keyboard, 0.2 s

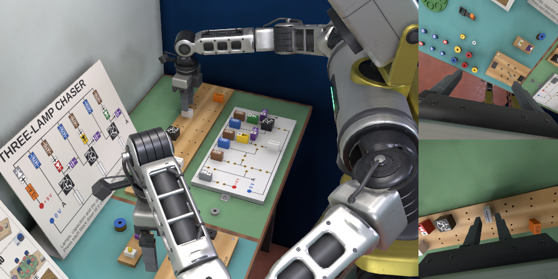R -62 882 1241, 0 100 0, 36 0 93, 30. L -87 697 565, 0 100 0, 12 0 99, 110. Base. Camera 1704, 0 64 77, 100 -1 0

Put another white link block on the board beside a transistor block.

R> a1 f19
